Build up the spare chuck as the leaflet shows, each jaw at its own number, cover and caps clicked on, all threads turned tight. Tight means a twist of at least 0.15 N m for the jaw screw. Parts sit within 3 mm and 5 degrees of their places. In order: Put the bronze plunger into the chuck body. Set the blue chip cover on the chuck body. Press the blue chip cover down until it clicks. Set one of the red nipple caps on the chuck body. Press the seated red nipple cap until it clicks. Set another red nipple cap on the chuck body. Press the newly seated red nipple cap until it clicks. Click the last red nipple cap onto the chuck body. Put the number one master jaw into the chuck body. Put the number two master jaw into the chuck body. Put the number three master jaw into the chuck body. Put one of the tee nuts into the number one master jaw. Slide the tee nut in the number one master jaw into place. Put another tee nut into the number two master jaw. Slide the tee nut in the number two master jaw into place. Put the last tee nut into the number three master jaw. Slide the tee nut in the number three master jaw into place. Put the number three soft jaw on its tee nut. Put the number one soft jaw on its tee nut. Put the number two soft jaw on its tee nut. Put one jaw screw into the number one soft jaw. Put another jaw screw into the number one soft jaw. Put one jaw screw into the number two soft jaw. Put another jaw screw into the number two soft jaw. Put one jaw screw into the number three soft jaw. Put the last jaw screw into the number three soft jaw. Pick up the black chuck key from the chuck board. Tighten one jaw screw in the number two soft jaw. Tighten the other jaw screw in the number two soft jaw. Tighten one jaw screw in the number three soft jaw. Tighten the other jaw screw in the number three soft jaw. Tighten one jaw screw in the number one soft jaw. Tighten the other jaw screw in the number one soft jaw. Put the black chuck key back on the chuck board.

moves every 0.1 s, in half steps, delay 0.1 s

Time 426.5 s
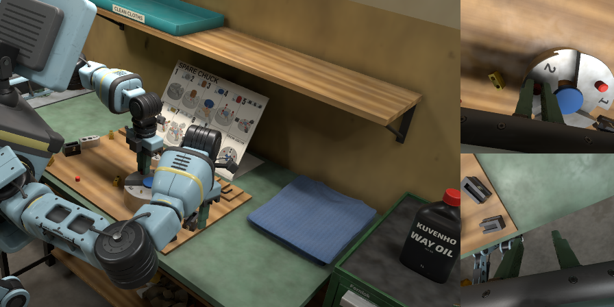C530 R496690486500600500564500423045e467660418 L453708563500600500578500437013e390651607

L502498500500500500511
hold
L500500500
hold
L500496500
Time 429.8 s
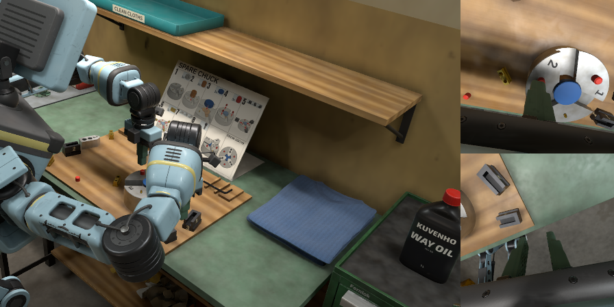C530 R483694497500600500564500423030e470659422 L451700565500600500578500437000e389648608

R403522582 L450482593e437488571
R403524582 L446490601e431494571
R405522582 L446488601e427498567
R405522582 L446490599e425502561
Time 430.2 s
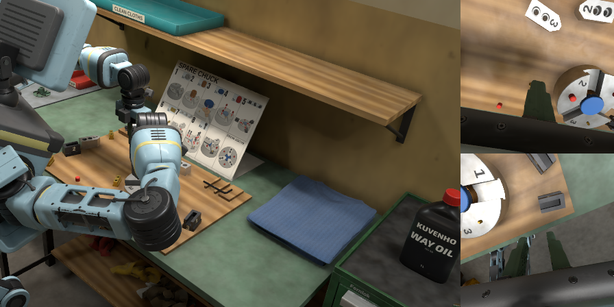C530 R462699515500600500564500423030e476653437 L440696585500600499578499437000e375645623

R405522582500502500500 L444492601e423502555
R405522582 L444492601
R406522584e500480632 L446488601
R408524584e488480632 L446490601502500500500
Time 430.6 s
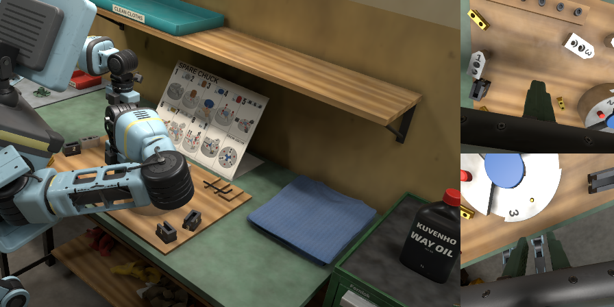C530 R441703532500600499563499423030e480647462 L428694607500600499578499437000e359646635

R407524582e478486630 L446490599
R407522582e466494631 L446490597
R405522582e454498629 L448490593
R405522582502500500500e444500623 L459492577
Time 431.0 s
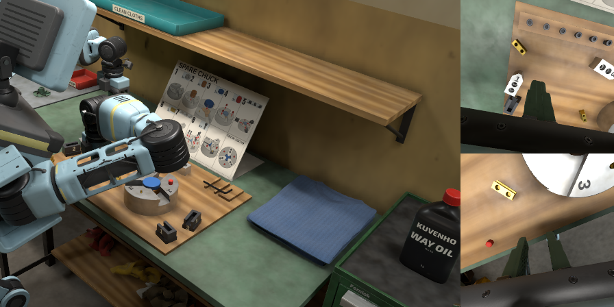C530 R420708550500600499563499423030e475644492 L416692629500600500578500437000e342648642

R409522580e438504611 L471494555
R429518565 L486496526
R449512547
R474504524
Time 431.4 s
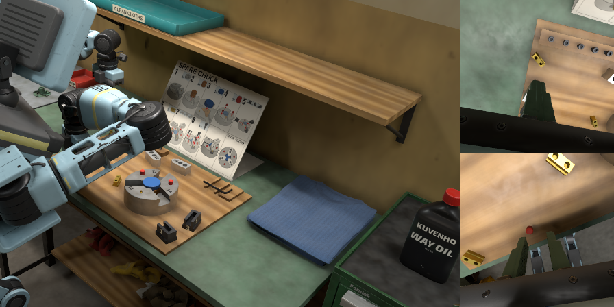C530 R402713565500600499563499423030e462644515 L410690639500600500578500437000e335649644

hold
hold
R502500500 L500502500
hold
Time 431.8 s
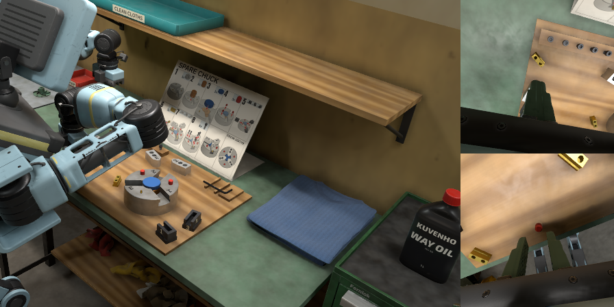C530 R400713567500600500563500423030e460645519 L410690638500600500578500437000e335649644

hold
R504526500
R508552498
R506556498
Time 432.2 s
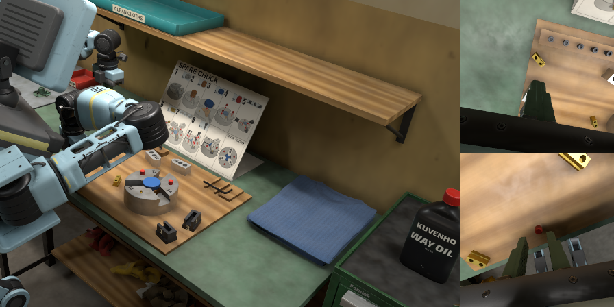C530 R400717567500600500563500423030e460646519 L410690638500600500578500437000e335649644

R502544500
R500524500
hold
hold
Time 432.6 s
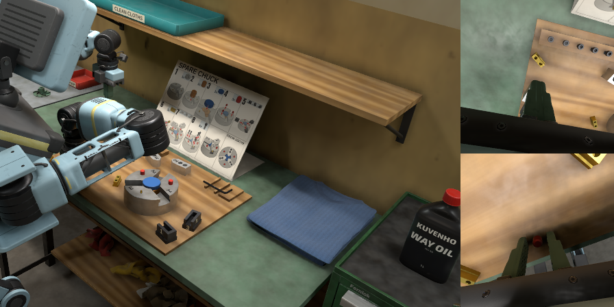C530 R401725567500600500563500423030e461652520 L410690639500600500578500437000e335649644

R500500500500500500470
hold
hold
hold
hold
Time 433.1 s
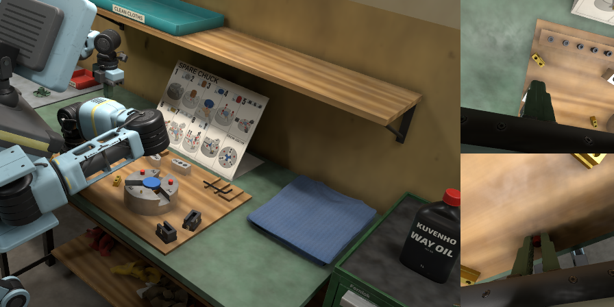C530 R401725567500600500563500423013e461652520 L410690639500600500578500437000e335649644

hold
R500490500
R504478498
R524458488e515468470
R550444473e531464445
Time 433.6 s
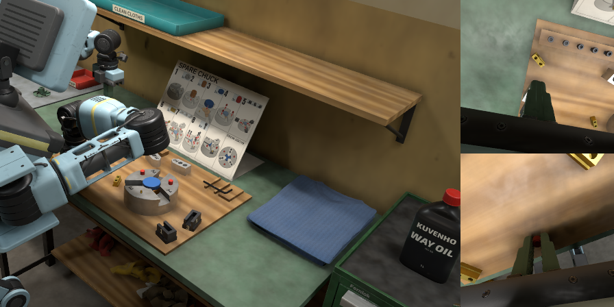C530 R401722567500600500563500423013e461651520 L410691639500600500578500437000e335649644

R575450459e545474423
R591466450
R597472448
R599472448 L500498500
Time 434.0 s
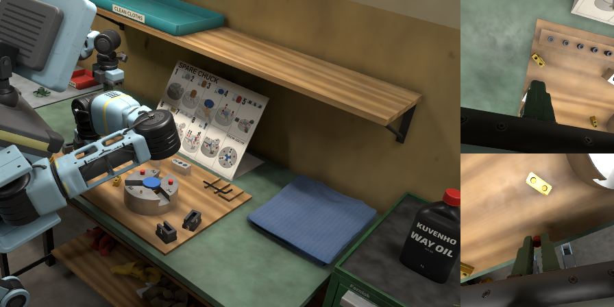C530 R416712559500600500563501423013e470645504 L410691639500600500578500437000e335649644

R597474448
R597476446e526500398
R597478448e518502402
R593482450e512508410
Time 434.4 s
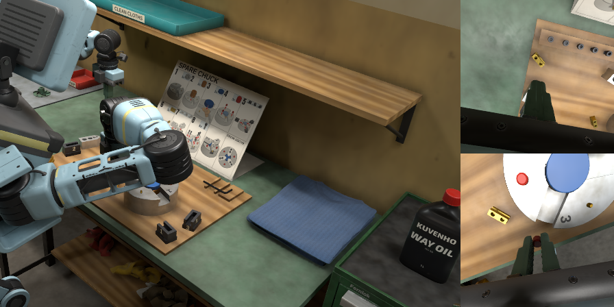C530 R438707547500600501563501423013e478646481 L410690639500600500578500437000e335649644

R575488459e507512432
R553490471e503508452
R528494487e500502482
R508498498e500498494
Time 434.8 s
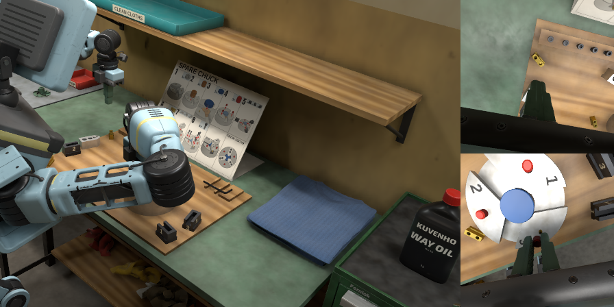C530 R455703539500600500563500423013e480648465 L410690638500600500578500437000e335649644

hold
hold
hold
R496504500
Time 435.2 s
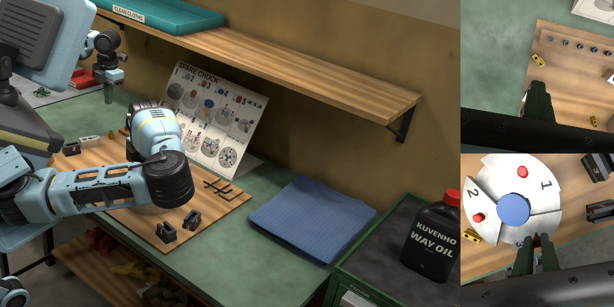C530 R456703538500600500563500423013e480648464 L410690639500600500578500437000e335649644

R492506500
R494508500
R498510500
R500510500
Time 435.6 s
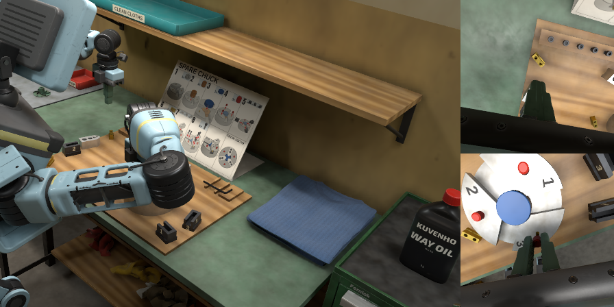C530 R455705538500600500563500423013e480648465 L410690639500600500578500437000e335649644

R500510500
R500510500
R500510500
R500510500
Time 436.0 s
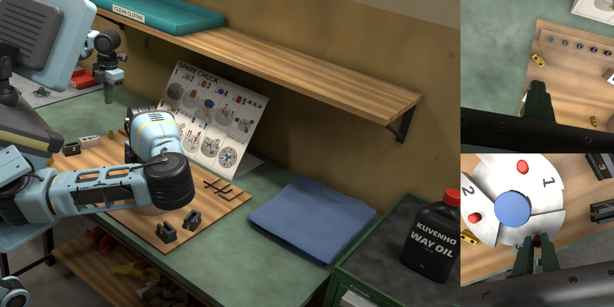C530 R455707538500600500563500423013e481649465 L410690639500600500578500437000e335649644

R500510500
R500508500
hold
hold
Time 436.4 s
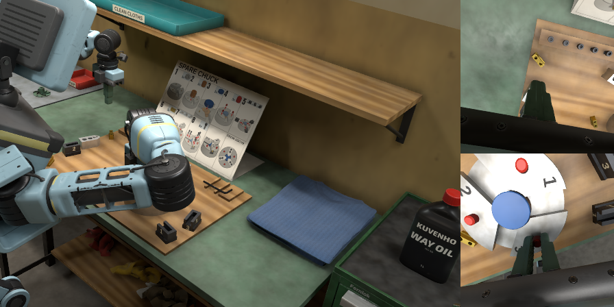C530 R455709538500600500563500423013e481650465 L410690639500600500578500437000e335649644

R500500500500500500511
hold
hold
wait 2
R500492500
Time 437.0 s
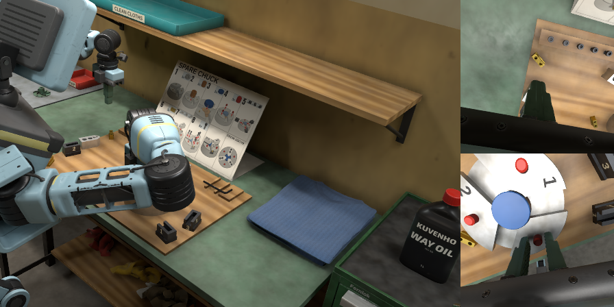C530 R455709538500600500563500423024e481650465 L410690639500600500578500437000e335649644

R500480500
R500478500
hold
hold
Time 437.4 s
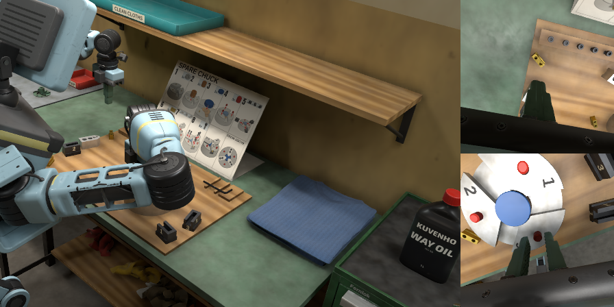C530 R455705538500600500563500423024e481649465 L410690639500600500578500437000e335649644

R500500500498500502476
hold
R500500500500500500500
hold
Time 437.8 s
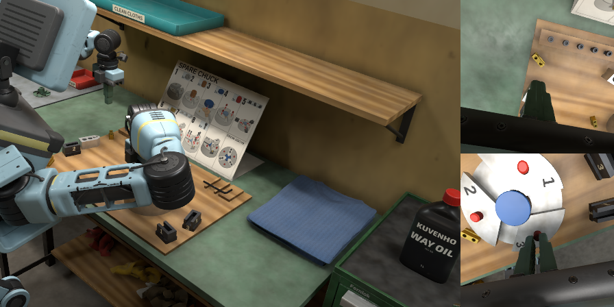C530 R455705538500600500563500423001e481649465 L410690639500600500578500437000e335649644

hold
R500508500
R500518500
R500524500
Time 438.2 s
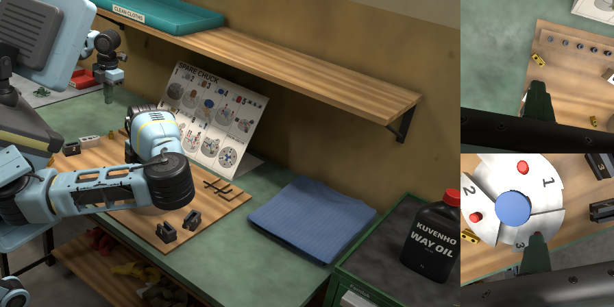C530 R455706538500600500563500423000e481649465 L410690639500600500578500437000e335649644

R500526500
R500530498
Re502508500
R500518498
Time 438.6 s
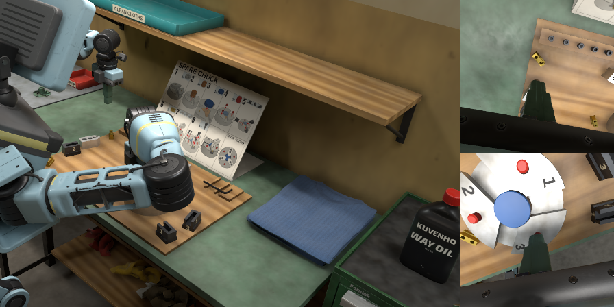C530 R455707538501600501563500423000e481650465 L410690638500600500578500437000e335649644

R500498500
R500490500
hold
hold
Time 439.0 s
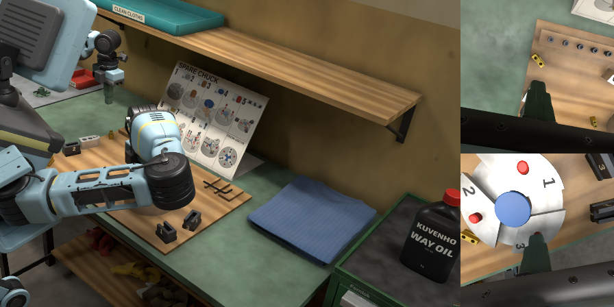C530 R455706538500600500563500423000e481649465 L410691639500600500578500437000e335649644

hold
R500498500
R500494500
R502488498500502500540
R510476488500518500540
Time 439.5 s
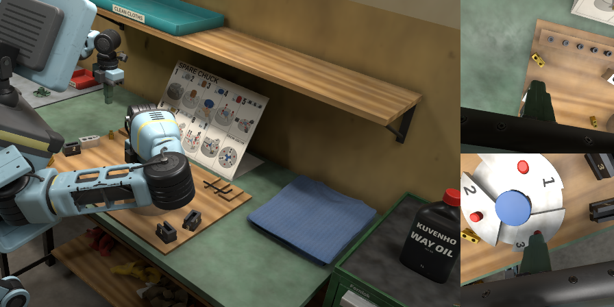C530 R455705538500600500563500423000e481649465 L410690639500600500578500437000e335649644

R520468478500538500540e493480468
R529484463500558500529
R537506453500574500500
R541516449500580500500
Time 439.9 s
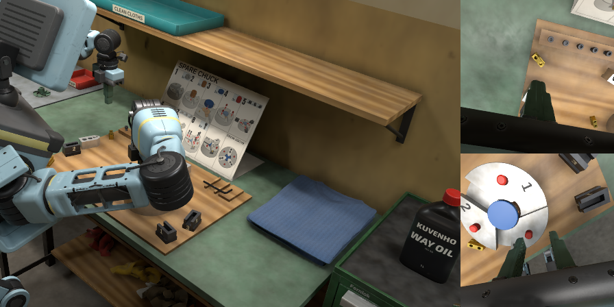C530 R459700534500600500541500409044e480646459 L410690639500600500578500437000e335649644

R541516449500582498500e491510440
R541516447500582498500e489512438
R539516447500582500500e487514442
R539518449500582500500
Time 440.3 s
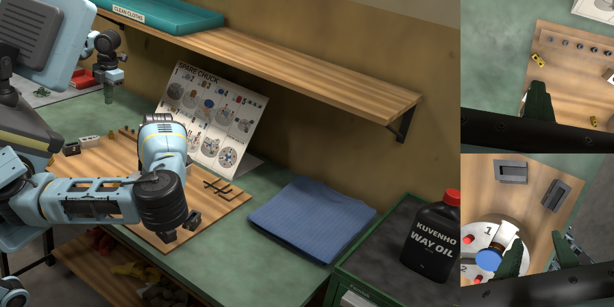C530 R468704522500600500481500402045e478650445 L410690639500600500578500437000e335649644

R539518453500578500500
R531512461498562500500
R521508472498544500500
R512504486500522500500
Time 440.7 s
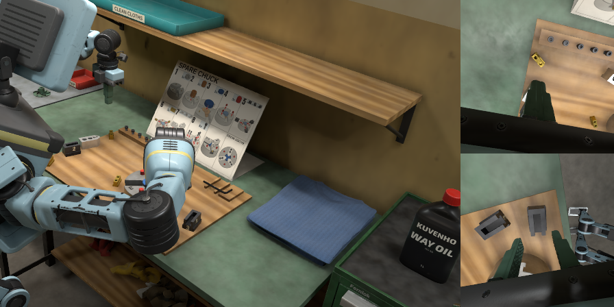C530 R476707512500600500431500427045e475654435 L410690638500600500578500437000e335649644

R504502496500506500500
hold
hold
R498526502
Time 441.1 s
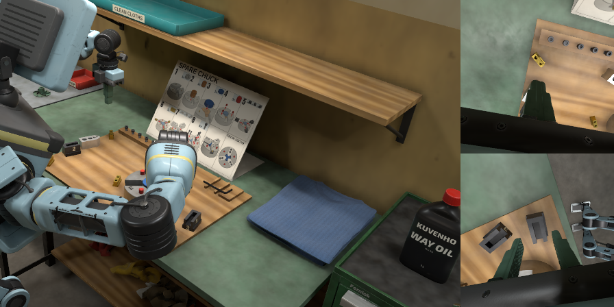C530 R477708510500600500424500435045e475655433 L410690639500600500578500437000e335649644

R498550502500500498500
R498552502e504512502
R498540502e502504502
R500524500
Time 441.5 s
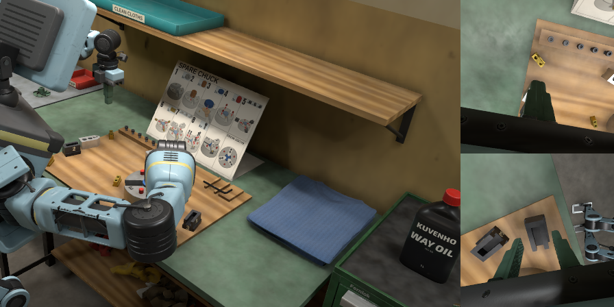C530 R477716511500600500424500435045e475657433 L410690638500600500578500437000e335649644

hold
hold
R500500500500500500460
R500500500500500500460
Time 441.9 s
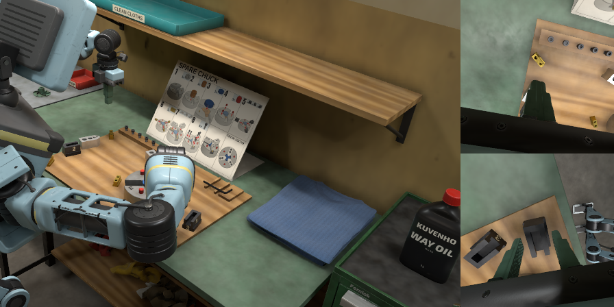C530 R477719511500600500424500435045e475657433 L410690638500600500578500437000e335649644

R500500500500500500460
R500500500500500500471
hold
hold
R500490500
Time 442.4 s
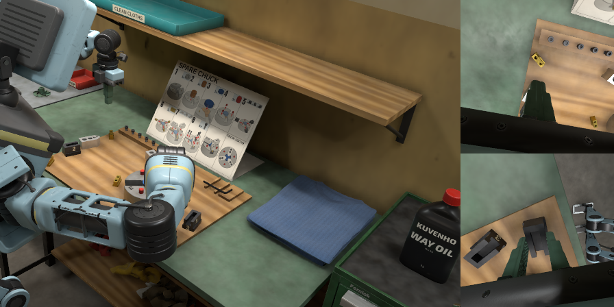C530 R477719511500600500424500435029e475657434 L410690639500600500578500437000e335649644

R500478502500504500500
R500460506500526500500
R500448510500554500500
R500456516500578500500
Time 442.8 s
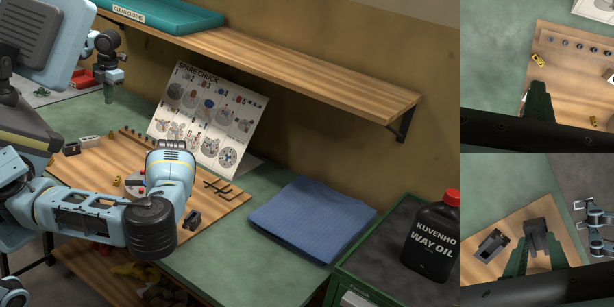C530 R477713511500600500416500446029e475656434 L410690638500600500578500437000e335649644

R500472520500596500500e502476516
R500482522500604498500e504480520
R500484520500604498500e502480518
R498484520500606500500e502482520
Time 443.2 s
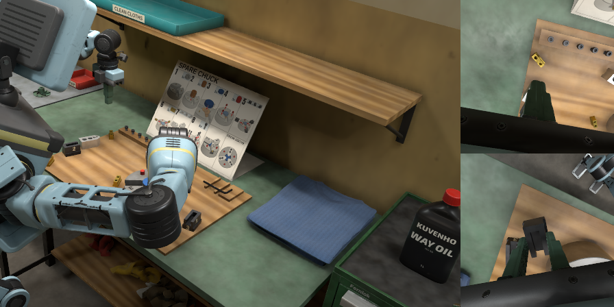C530 R477707516500600500401500514029e476652438 L410690639500600500578500437000e335649644

R500484520500606500500e502482520
R500484520500604498500e502482520
R500484520500604498500e500480520
R498484520500606500500e500482520
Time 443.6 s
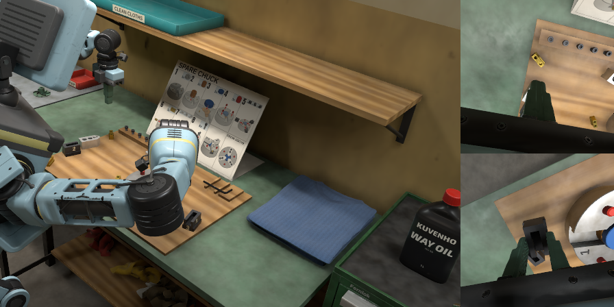C530 R477704520500600500441500580029e477648442 L410690638500600500578500437000e335649644

R500482520500606500500e502490520
R500482520500606500500e504496520
R500484520500606498500e502490522
R500484520500604498500e498480520
